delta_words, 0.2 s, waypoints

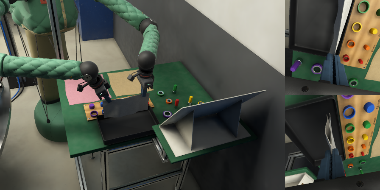R -110 824 929, 39 91 15, -35 0 94, 2. L 65 827 993, 0 100 0, -35 0 94, 3. Base. Camera 1771, 5 64 76, 100 -7 0

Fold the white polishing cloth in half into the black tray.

R tipaway 0 open 2 L right 0 open 3 B500500500
